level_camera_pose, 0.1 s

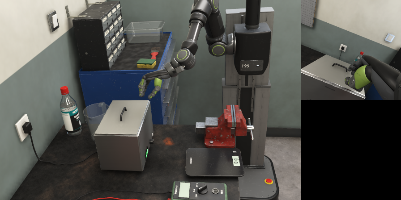R -73 612 1169, -37 88 -31, -91 -28 30, 18, tips 17 35 111, 24 70 114, 6 68 114, -11 71 111, -28 73 99. Camera 1668, -5 48 88, 100 9 0
R482653542463588469409472530018t500500500i500500500m500500500r500500500l500500500

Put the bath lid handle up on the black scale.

R470653539461588472408464515020t500495502i501500500m500503500l501498501
